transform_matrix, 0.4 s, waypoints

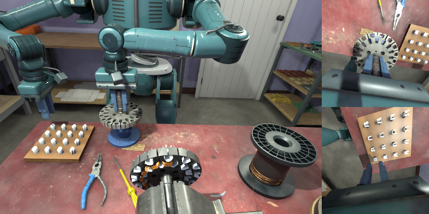R 352 -274 86, 0 -1 -100, 100 1 0, 20. L 362 -34 124, 0 2 -100, 0 -100 -2, 17. Base. Camera 844 77 432, -85 3 -53, 0 100 4
right matrix: -0.012 1.000 0.001 0.352 1.000 0.012 -0.006 -0.274 -0.006 0.001 -1.000 0.086; gripper: 0.020
left matrix: 1.000 -0.002 -0.004 0.362 -0.002 -1.000 0.016 -0.034 -0.004 -0.016 -1.000 0.124; gripper: 0.017
base: 0.000 0.000 0.000

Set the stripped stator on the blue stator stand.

right matrix: -0.012 1.000 0.002 0.351 1.000 0.012 -0.006 -0.274 -0.006 0.002 -1.000 0.086
left matrix: 1.000 -0.003 -0.003 0.361 -0.003 -1.000 0.015 -0.033 -0.003 -0.015 -1.000 0.104; gripper: 0.000
